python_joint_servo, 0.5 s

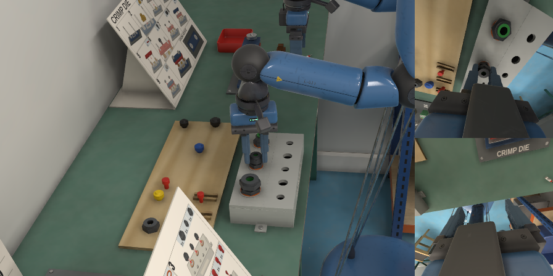R joints -14 -16 130 0 -114 14, 315 -159 130, 0 0 -100, 0 -100 0, 94. L joints 2 -10 114 0 -104 -81, 372 228 71, 0 0 -100, -98 -20 0, 27. Torso joints 810. Base. Camera 181 1307 857, 22 -80 -55, -97 -21 -8
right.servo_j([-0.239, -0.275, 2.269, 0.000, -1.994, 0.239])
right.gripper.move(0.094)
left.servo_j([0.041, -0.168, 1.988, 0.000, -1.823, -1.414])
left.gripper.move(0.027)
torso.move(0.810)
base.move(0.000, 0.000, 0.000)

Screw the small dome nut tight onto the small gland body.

left.servo_j([0.040, -0.168, 1.990, 0.000, -1.825, -1.430])
left.gripper.move(0.043)
